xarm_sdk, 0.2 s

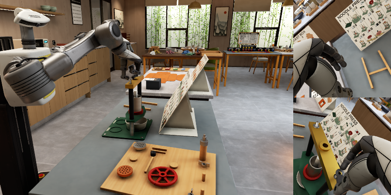R 562 -262 291, -4 12 -99, 90 44 2, 4, tips 17 36 122, 19 66 123, 7 48 73, -11 44 65. L 553 302 333, 0 0 -100, -94 34 0, 49, tips 13 -18 134, 25 -83 136, 7 -84 135, -11 -43 71. Base. Camera 511 -1221 492, 12 95 -29, 99 -13 -1
right.set_servo_cartesian([562.1, -262.4, 291.2, 178.8, -7.1, 116.3])
right.set_gripper_position(35)
right.move_thumb(17.3, 36.3, 122.2)
right.move_index(18.6, 66.1, 123.4)
right.move_middle(7.1, 47.6, 73.2)
right.move_ring(-10.7, 44.3, 65.2)
left.set_servo_cartesian([553.4, 302.5, 332.6, -179.9, 0.1, -109.6])
left.set_gripper_position(399)
left.move_thumb(13.3, -18.4, 134.3)
left.move_index(25.3, -82.8, 135.8)
left.move_middle(6.7, -83.6, 135.4)
left.move_ring(-10.7, -43.4, 70.9)
base.move(0.0, 0.0, 0.0)

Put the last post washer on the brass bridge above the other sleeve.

right.set_servo_cartesian([561.2, -261.7, 290.1, 178.8, -7.1, 116.3])
right.set_gripper_position(0)
right.move_thumb(17.3, 39.5, 121.3)
right.move_index(19.3, 62.4, 121.8)
right.move_middle(7.1, 47.7, 73.2)
right.move_ring(-10.7, 44.3, 65.1)
left.set_servo_cartesian([553.4, 302.8, 332.5, -179.9, 0.2, -109.6])
left.set_gripper_position(397)
left.move_thumb(13.1, -17.8, 134.3)
left.move_index(25.3, -82.7, 135.8)
left.move_middle(6.7, -83.7, 135.6)
left.move_ring(-10.8, -43.9, 70.4)
base.move(-0.2, 0.0, 0.0)
